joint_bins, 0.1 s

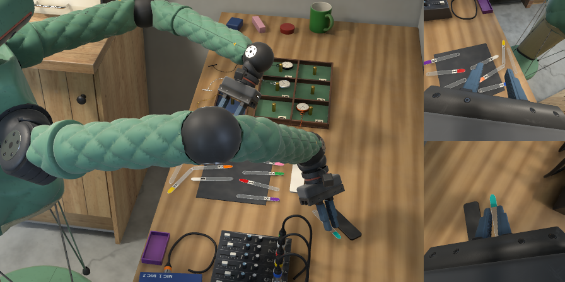R joints -42 131 16 107 80 -73 133, 722 -603 43, 3 -59 -81, -100 -4 -1, 12. L joints 88 13 -85 91 -45 86 -80, 619 -211 148, -68 -29 -67, -39 92 0, 43. Torso joints 541. Camera -142 -1602 1353, 36 69 -63, 89 -46 0

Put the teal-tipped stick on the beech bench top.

127 128 128 128 127 129 129 0 127 130 125 137 126 119 133 101 126
